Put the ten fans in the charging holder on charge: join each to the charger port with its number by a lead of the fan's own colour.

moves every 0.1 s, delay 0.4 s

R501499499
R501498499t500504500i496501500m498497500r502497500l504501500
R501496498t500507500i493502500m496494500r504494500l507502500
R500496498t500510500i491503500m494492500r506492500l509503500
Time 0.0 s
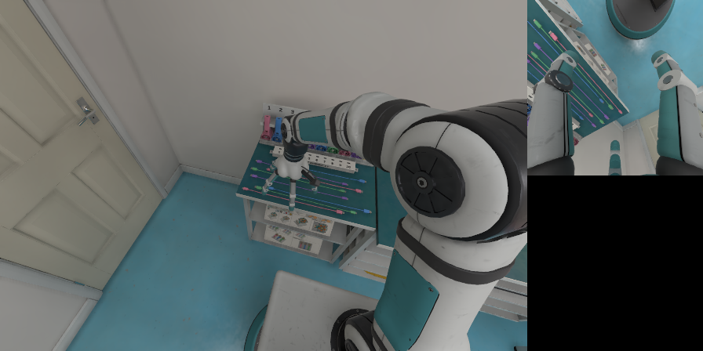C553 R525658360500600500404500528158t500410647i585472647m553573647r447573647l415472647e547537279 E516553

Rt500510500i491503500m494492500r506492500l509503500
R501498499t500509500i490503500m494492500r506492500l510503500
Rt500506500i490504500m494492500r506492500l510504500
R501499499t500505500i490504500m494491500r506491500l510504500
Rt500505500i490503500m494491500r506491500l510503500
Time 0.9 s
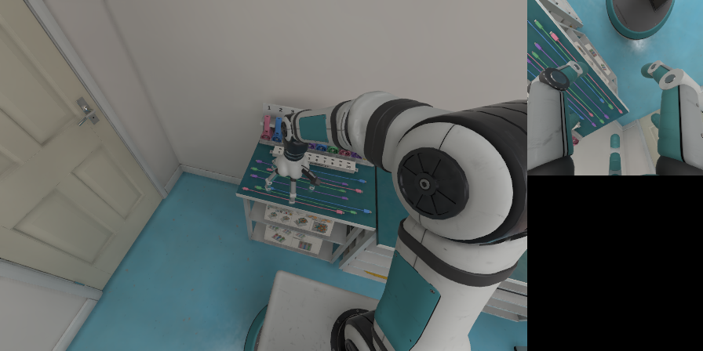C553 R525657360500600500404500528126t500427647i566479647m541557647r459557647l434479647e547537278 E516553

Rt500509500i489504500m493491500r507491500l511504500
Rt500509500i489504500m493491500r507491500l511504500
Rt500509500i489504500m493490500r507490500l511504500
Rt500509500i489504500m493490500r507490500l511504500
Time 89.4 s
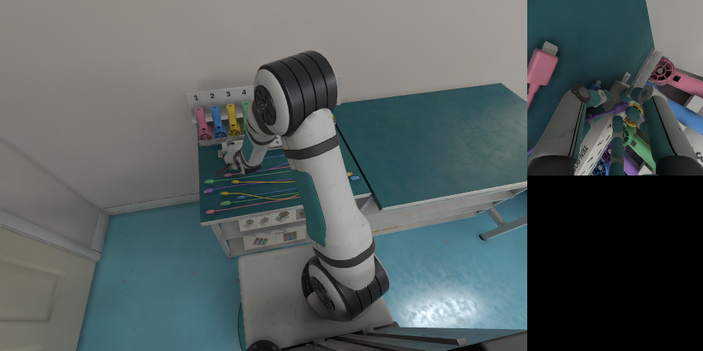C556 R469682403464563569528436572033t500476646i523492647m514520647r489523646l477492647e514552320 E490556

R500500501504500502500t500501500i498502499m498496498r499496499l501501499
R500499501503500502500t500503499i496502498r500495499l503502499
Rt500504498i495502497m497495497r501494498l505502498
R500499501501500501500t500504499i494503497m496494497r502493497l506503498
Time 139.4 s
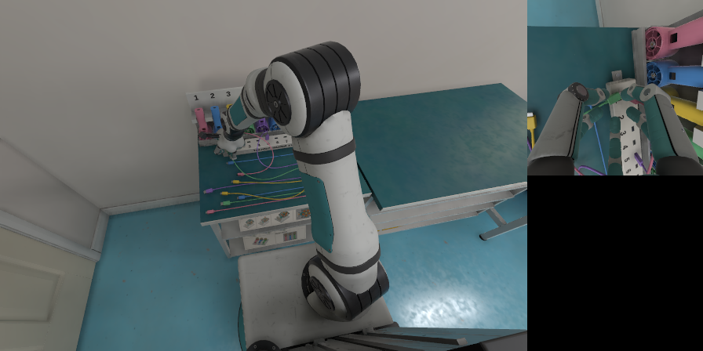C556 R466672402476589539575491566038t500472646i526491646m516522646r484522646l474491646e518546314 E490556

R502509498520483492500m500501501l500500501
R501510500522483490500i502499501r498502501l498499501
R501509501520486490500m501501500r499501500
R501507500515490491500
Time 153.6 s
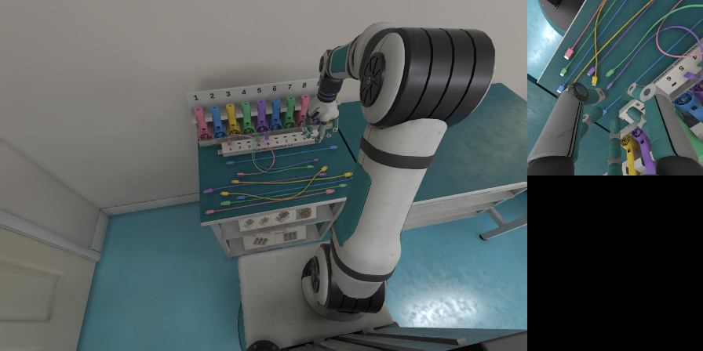C556 R554646394499600497500503600041t500472647i527491647m517523646r483523647l473491647e546538306 E490556

R543532482502494499500
R529545487
R515552493500499499500
R506544497
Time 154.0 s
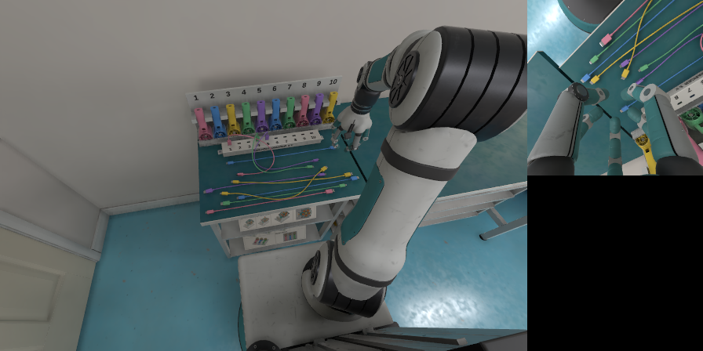C556 R578649385498600499486501599041t500472647i527491647m517523646r483523647l473491647e552536301 E490556

R503530498
R501515498
R500504498
hold
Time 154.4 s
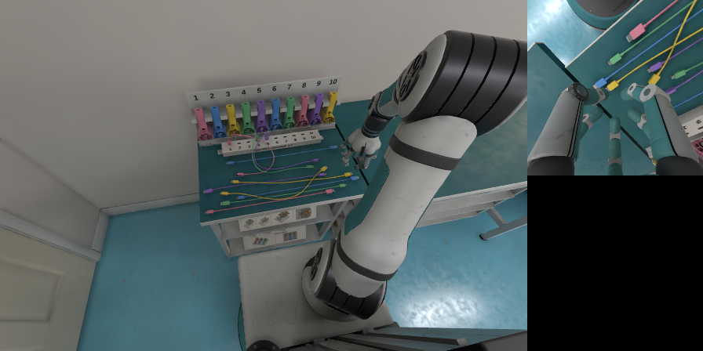C556 R589669380499600500481500598041t500472647i527491647m517523646r483523647l473491647e559540307 E490556

hold
hold
hold
hold
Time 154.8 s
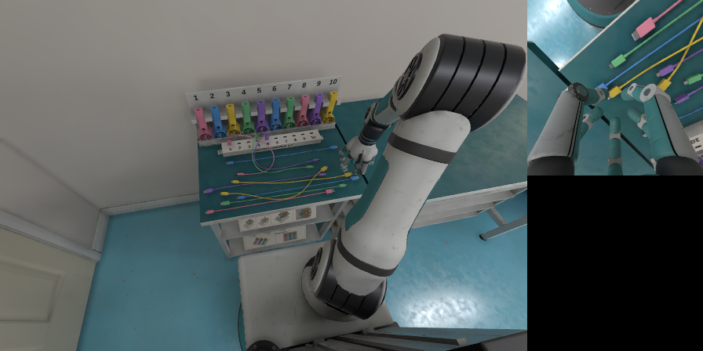C556 R590675380499600500481500598041t500472647i527491647m517523646r483523647l473491647e561542312 E490556

R499500499
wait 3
R500499498499499493500
R501499497499499486500
R501499497501499481500
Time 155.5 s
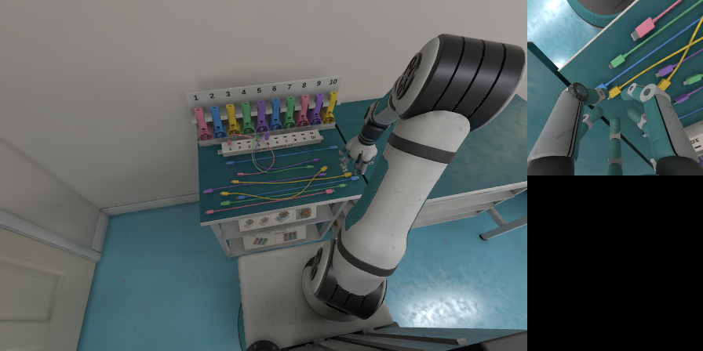C556 R589675380499600500481500598041t500472647i527491647m517523646r483523647l473491647e561542312 E490556

R501500496503499478500
R502500497506499478500
R502500496509498481500
R502500496511498485500
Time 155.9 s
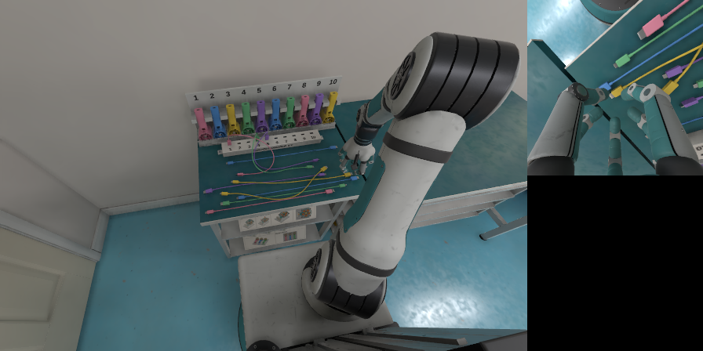C556 R590675379513599499481504598041t500472647i527491647m517523646r483523647l473491647e559542311 E490556

R503500496512498489500
R504502496513498493500
R503504496514498497500
R502507497510499499500
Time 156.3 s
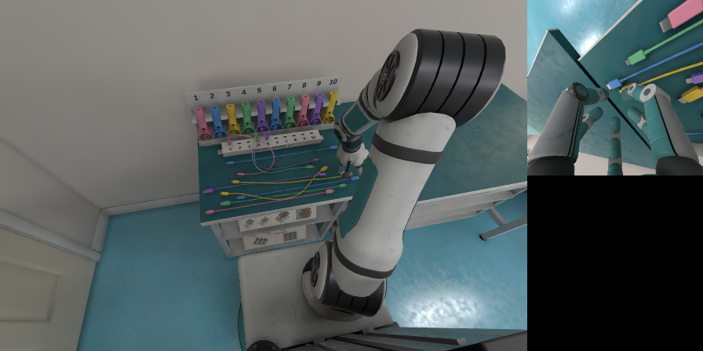C556 R592676378542590509479500598041t500472647i527491647m517523646r483523647l473491647e552540310 E490556

R501510498505500500500
R501512499502500500500
R501510499
R500506499
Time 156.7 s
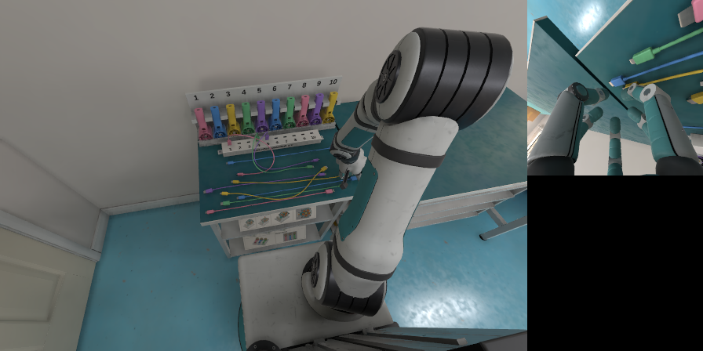C556 R593677377549583527476483596041t500472647i527491647m517523646r483523647l473491647e551539308 E490556

R500503499
R500502501
R501501503
R500501506
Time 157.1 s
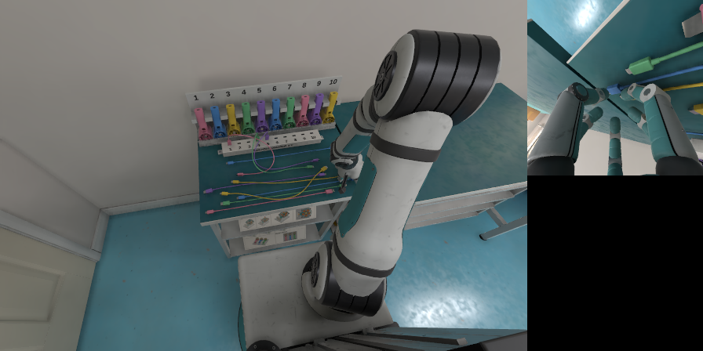C556 R593682377549582529476481595041t500472647i527491647m517523646r483523647l473491647e552541311 E490556

R499500509
R499500510
R499500510
R499499508
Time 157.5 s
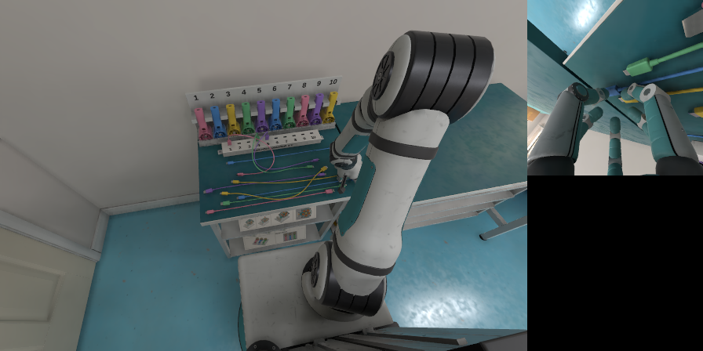C556 R593683378549582529476481595041t500472647i527491647m517523646r483523647l473491647e553541313 E490556

R499499506
R500499503
R500498501
R500494499
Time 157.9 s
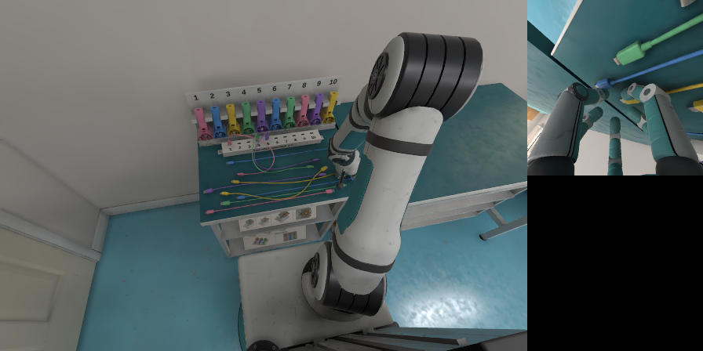C556 R593683383549582529476481595041t500472647i527491647m517523646r483523647l473491647e552543315 E490556

R500489499
R501489500498500500500
R500493501494501499500
R498495501491502501500
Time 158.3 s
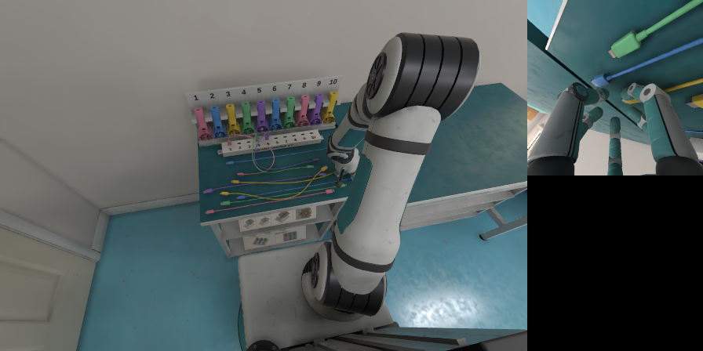C556 R592683384549582529476481595041t500472647i527491647m517523646r483523647l473491647e552543316 E490556

R497495502488502504500
R497495502487502507500
R497495502488502511500
R497494502490502515500
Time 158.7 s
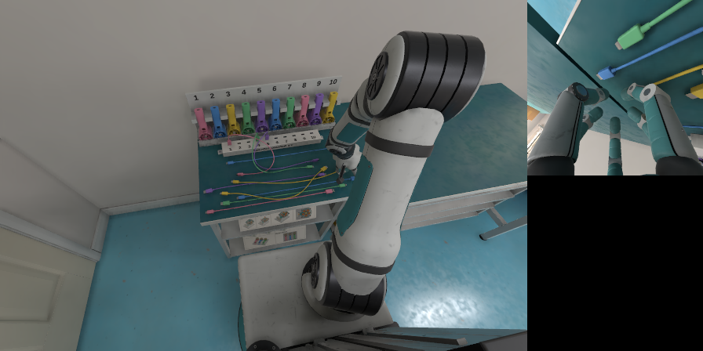C556 R592679385550583524477487596041t500472647i527491647m517523646r483523647l473491647e551542314 E490556

R498495501492502519500
R498495501494501522500
R499495502497501522500
R499496502500500519500
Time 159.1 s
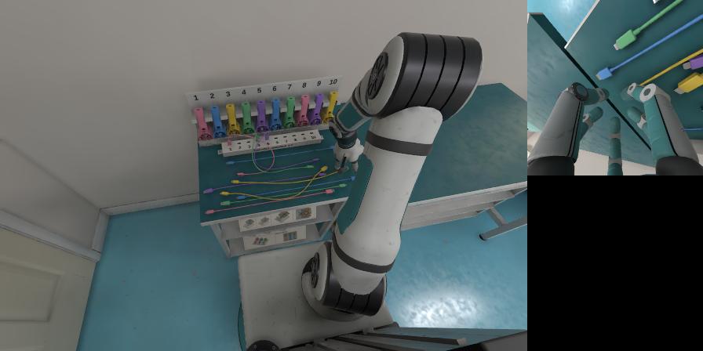C556 R591677385539592507480501598041t500472647i527491647m517523646r483523647l473491647e552543315 E490556

R500497501501500514500
hold
hold
hold
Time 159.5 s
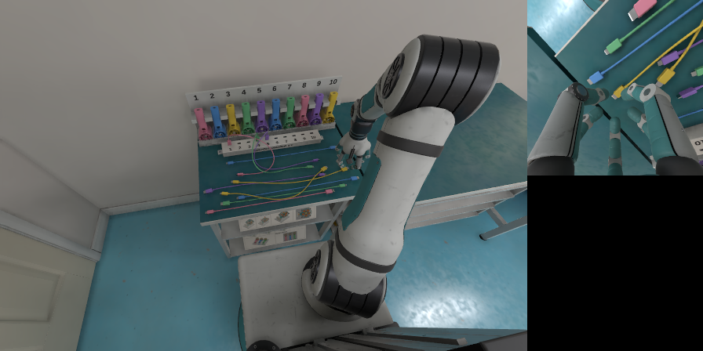C556 R589676386509600499481502598041t500472647i527491647m517523646r483523647l473491647e558544315 E490556

hold
R499509499500492500500
R499519499500485500500
R499524499500488500500
R500521499500494500500
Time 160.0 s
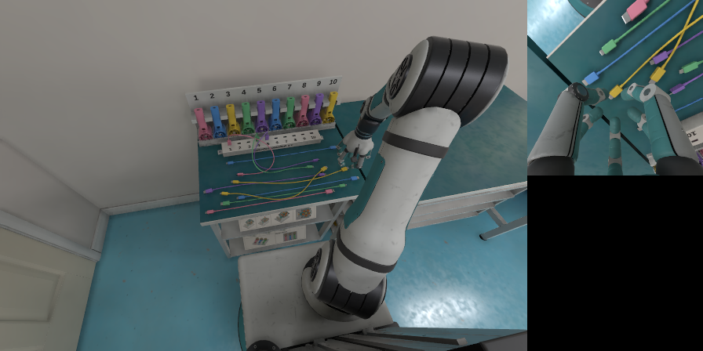C556 R588675386500600500481500598041t500472647i527491647m517523646r483523647l473491647e561545315 E490556

R500516499501497500500
R500510499t500502500i498501500m499499500r501498500l502500500
R500505499t500505500i495502500m497497500r503496500l505501500
R500503499
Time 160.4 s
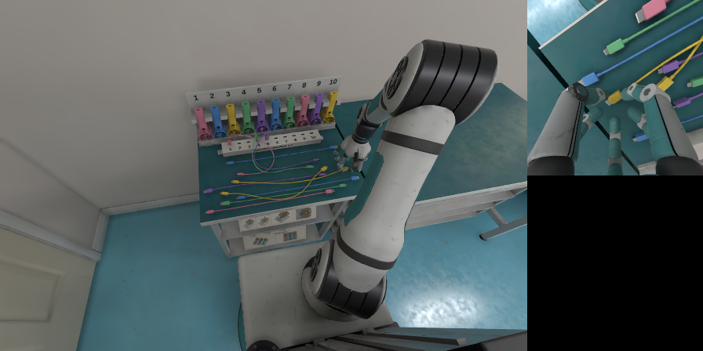C556 R588682386500600500467500594041t500472647i527491647m517523646r483523647l473491647e562547319 E490556

Rt500505500i495502500m497497500r503496500l500501500
Rt500505500i495502500m497496500r503496500l499500500
Rt500505500i495502500r503496500
Rt500505500i495502500m497496500r503496500
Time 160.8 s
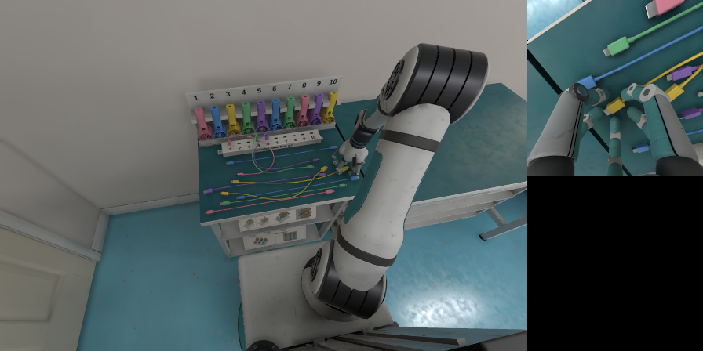C556 R588687387500600500464500593038t500473647i526491647m516522646r484522647l474491647e563549322 E490556

Rt500505500i494502500m497496500r503496500
Rt500505500i499501500m497496500r501499500
Rt500505500m500499500
Rt500505500r500500499
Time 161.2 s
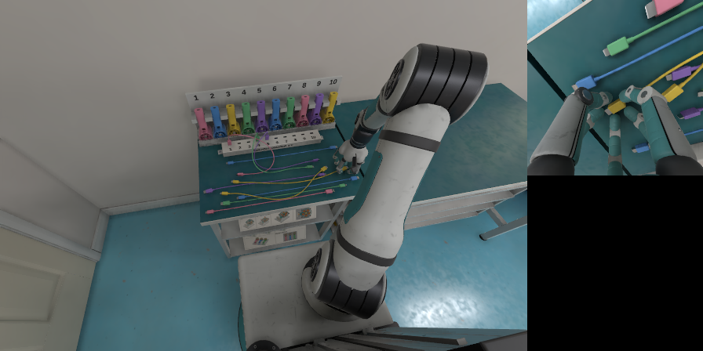C556 R588687387500600500464500593026t500480647i522493647m513518646r487518647l475492647e563550322 E490556

Rt500501499i497502499m498497499r502498499l502501499
Rt500506496i489504495m493490495r507491495l510503496
Rt500511493i482506491m489484490r511484491l517506492
Rt500514492i479507488m487481488r513482488l520507490
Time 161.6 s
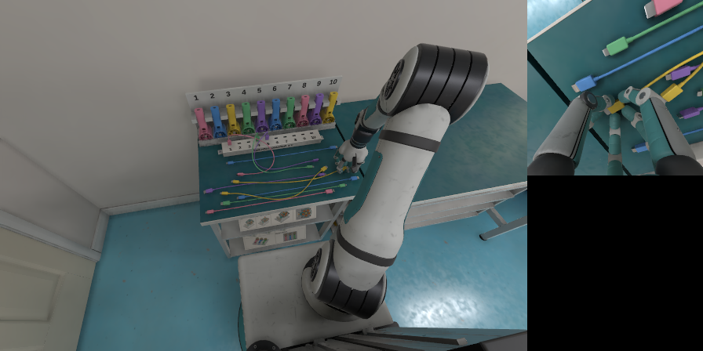C556 R588687387500600500464500593019t500486647i521493647m511516647r488516647l474491647e563550322 E490556

R501501499
R501497499m489483488l514508492
R500488499
R497479500500498500500t500511494i484506491m491485490r509485491l507507496
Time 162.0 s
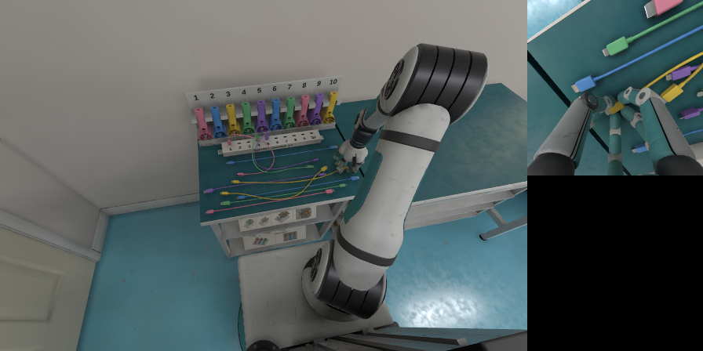C556 R588687387500600500464500593015t500487646i520493646m510514646r490515646l477492646e563550322 E490556

R485477507502485499500
R472480515505472498500r508485490l507507495
R465485518506466498500t500512493i483507490m491484489r509484489l509508494
R464489519507464497500t500513492i482507489m490483488r510483488l510508493
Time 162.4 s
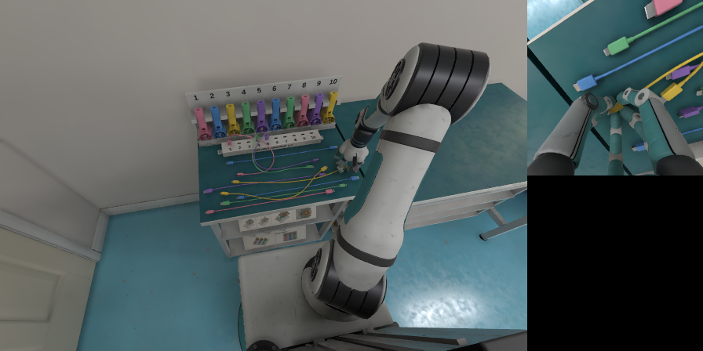C556 R588685386500600500464500593013t500488646i518493646m508514646r492514646l485491643e563549320 E490556

R464492520507463497500
R464493521507464496500
R465495523508464495500
R469496527507466495500
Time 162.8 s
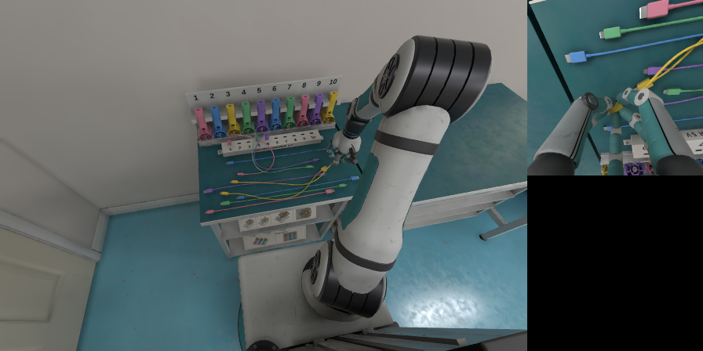C556 R578677392501600506434496575013t500488646i518493646m508514646r492514646l485491643e557545317 E490556

R482501536506474496500
R496506542504482498500
R505507534502491499500
R509505522
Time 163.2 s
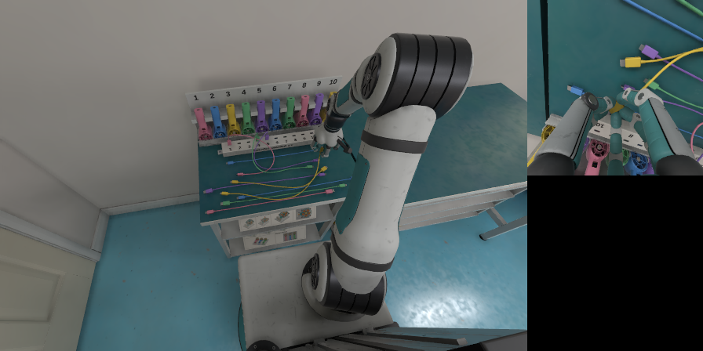C556 R562674403501598518404496528013t500488646i518493646m508514646r492514646l485491643e550544317 E490556

R506502510
hold
hold
hold
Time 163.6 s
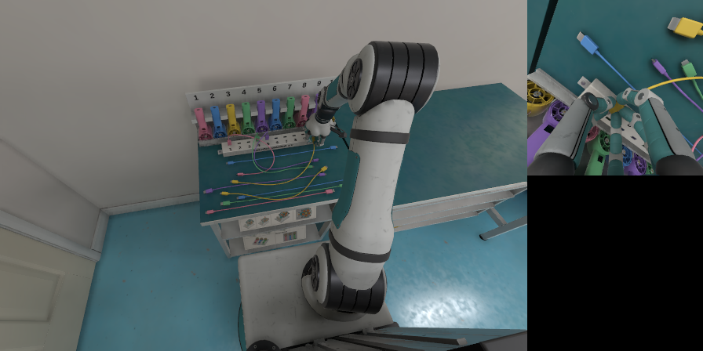C556 R558676419500597523400500498013t500488646i518493646m508514646r492514646l485491643e549550325 E490556

hold
R501503502
R501506505
R501505504
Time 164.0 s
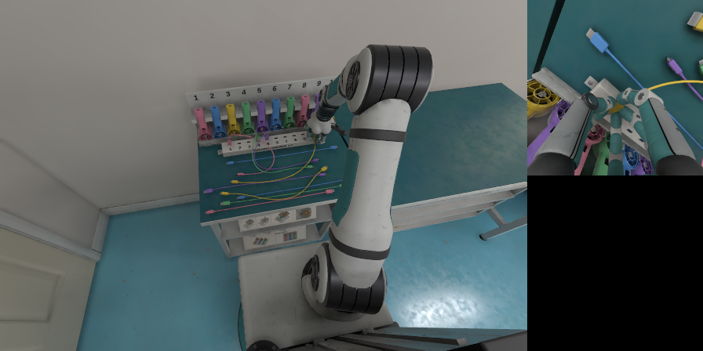C556 R559677422500597524400500499013t500488646i518493646m508514646r492514646l485491643e550552328 E490556

R500502501m490483489l510507494
Rt500506496i489505493m495489493r505490493l505505497
Rt500492499i501501498m503501498r497501498l495502501
Rt500485500i510498500m509509500r491509500l488499503
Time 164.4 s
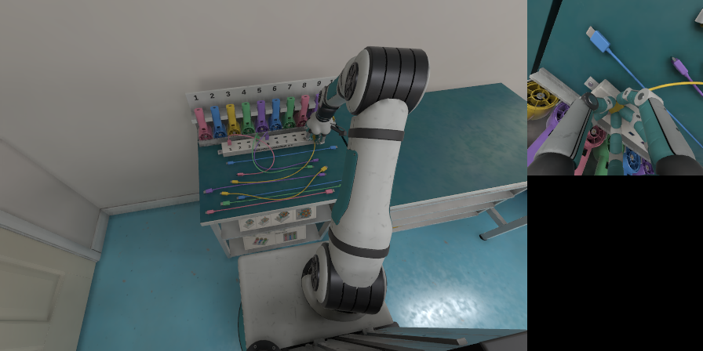C556 R559679423500597524400500499013t500488646i518493646m508514646r492514646l485491643e550553329 E490556

Rt500486500i512498501m511511501r490511501l487499503
Rt500488501i513498502m511511502r491510502l487500503
Rt500494501i505499501m504505501r496505501l494500501
Rt500497501r499501501l499501501
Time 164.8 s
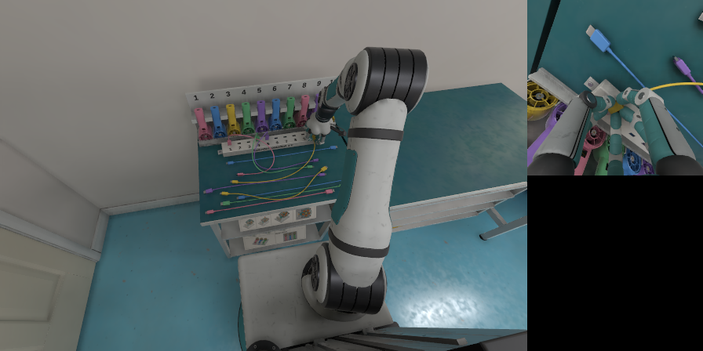C556 R559679423500597524400500499017t500484645i518492645m508515645r490515645l483490644e550554330 E490556

Rr501499500l501500500
Ri499500500m499499500r501499500
hold
hold
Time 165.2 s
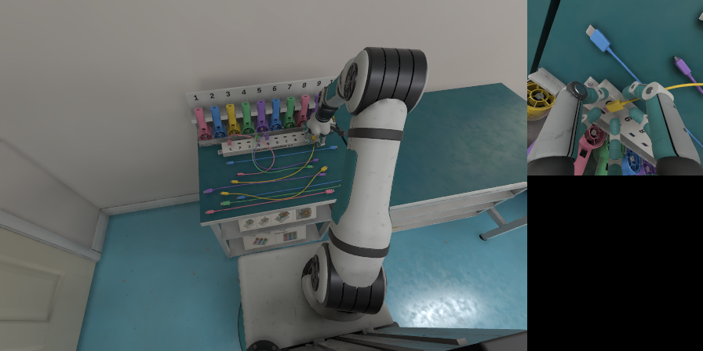C556 R559679423500597524400500499045t500469647i529491646m518525646r482525647l471491647e550554330 E490556

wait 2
R501497500
R501491499
R501484498
R501478494
R502476491
R502484493
hold
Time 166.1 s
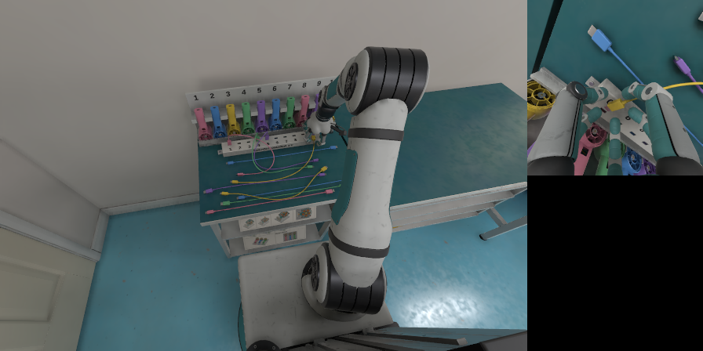C556 R559678423500597524400500499044t500469647i529491646m518524646r482524647l471491647e550553329 E490556

R500499500
hold
hold
hold
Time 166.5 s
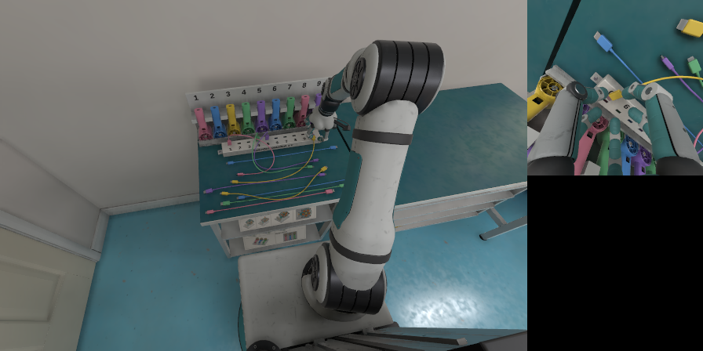C556 R560669421500597524400500499044t500469647i529491646m518524646r482524647l471491647e550548324 E490556

R500503497507498500500t500504500i497501500m498498500r502497500l504501500
R499506496514497498500t500502499i498501499m499499499r502498499l503501499
R499505495516497497500t500505498i493502498m496494498r505494497l508503497
R498505496515498496500t500502500i498500500m499499500r501498500l502501500
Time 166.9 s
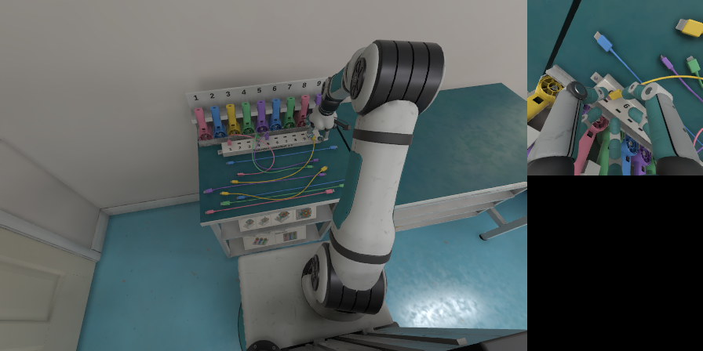C556 R560669421500597524400500499044t500469647i529491646m518524646r482524647l471491647e550549324 E490556

R498506497514498496500t500501500i499500500m499499500r501498500l502501500
R499506497513498496500t500505499i494502498m496495498r504495498l506502498
R503505497510499496500t500499500i501500500m501501500r500501500l499500500
R502503498507499497500t500503499i496502498m498497498r503497498l504501498
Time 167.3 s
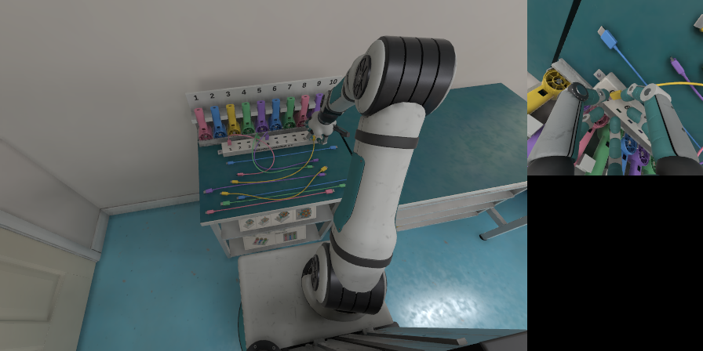C556 R559671420502591542400504495036t500473645i525492645m515521645r485521645l476492645e549546320 E490556

R498503499505498499500t500498501i503499502m502502502r498503502l496499502
R497503499505498499500t500499501
R500503499505499499500
R501503499505499499500
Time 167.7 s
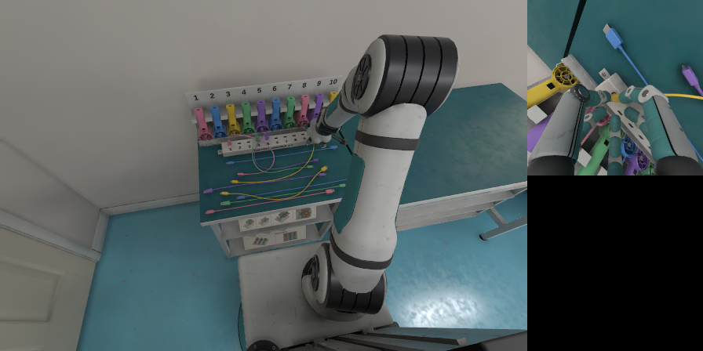C556 R559674420506582557401511494031t500475645i522493645m514519645r487519645l478493645e549545319 E490556

R501503499505499498500r499501500
R500503499505500498500
R500503499505500498500
R500502500505499498500
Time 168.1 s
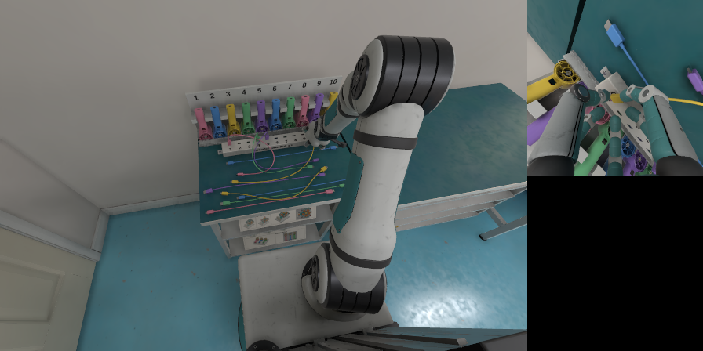C556 R559675420507578563401514493035t500474646i524492646m515521646r486520646l476492646e548545319 E490556

R500504500507499497500
R500507500509499496500
R500510500508499496500
R500510500
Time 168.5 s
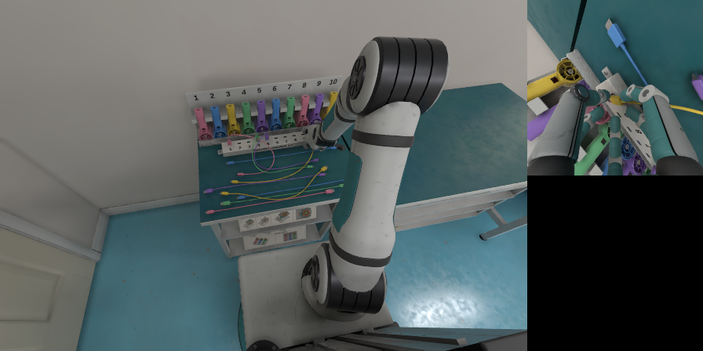C556 R559677420509573568402517494036t500474646i524492646m515521647r485521646l476492647e548546321 E490556

R500509499
R500507499
R501505500501500500500i499500500m499500500l501500500
R501503501503500500500t500504499i495502498m496496498r505497499l506502498
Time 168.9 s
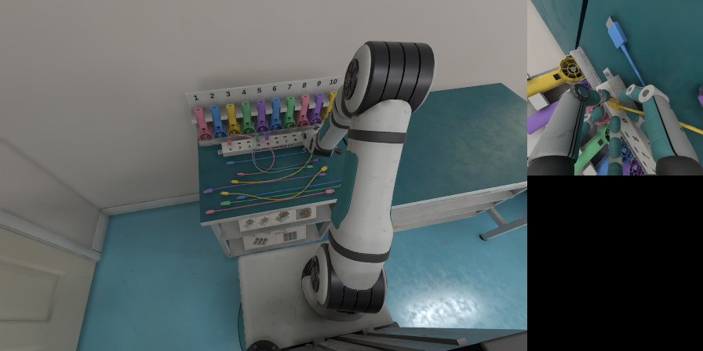C556 R558680421511564576403523494036t500474646i525492646m516521646r485521646l476492647e548549325 E490556

R501502502504500499500t500508497i489504495m493491495r509493496l511503495
R501501503504500499500t500511495i486505493m490488493r512489493l514504493
R500501503504500499500
R501500503504500500500t500503499i497501499m494497498r506497498l505502498
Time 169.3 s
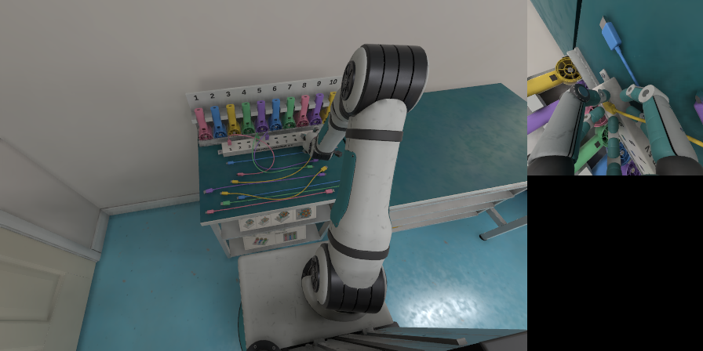C556 R558682421511563577403524495036t500474646i524492646m516520646r482520646l476492647e548551328 E490556

R501500504505500500500t500497502i504499503m498504502r501503502l500500501
R501499504505500499500
R501499505504500499500t500499501i502500501m497503501r501501501l501500500
Rt500501500i498501500m495501501r502500500l503501499
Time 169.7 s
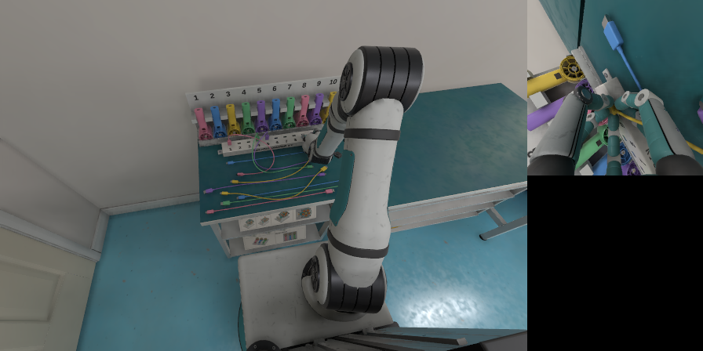C556 R558682422512558581403525496016t500483642i512496641m512510641r489511642l485494643e548553329 E490556

Rt500503499i497501498m495500500r503498499l504502498
R501498505t500504499i496501498m494499500r504497498l505502498
Rt500500501i501500500m496502501r502501500l500501500
R501497505t500500501i500500501r502500500l501501500
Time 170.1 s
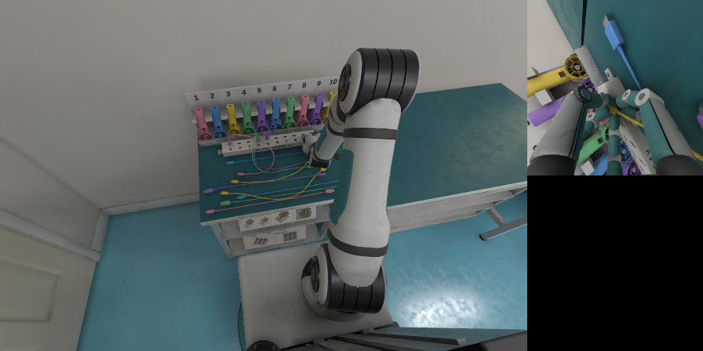C556 R559682422512553584404526497018t500481644i515495643m513510641r489512643l485495643e548554331 E490556

R501495506t500501500i498501499m494500500r502499499l502501499
R501494506t500503498i496501498m492499499r503497498l504501498
R501492505t500504498i495502498m491498499r502495498l505502498
R501489505t500504498i494502497m488497497r503494497l505502497
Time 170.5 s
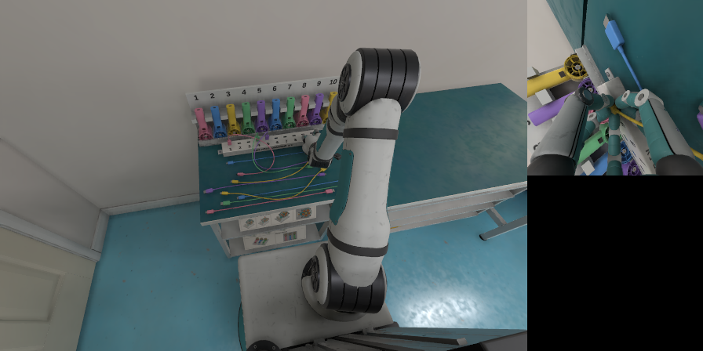C556 R559682422512553584404526497016t500483644i514495643m513510642r490512643l486495643e548554331 E490556

R501490505t500504498m486496495l505502497
Rt500505498i493503497m485496495r504493496l506502497
Rm489496496r503493496
Rt500503499i497502499m499497499r503495497l504501498
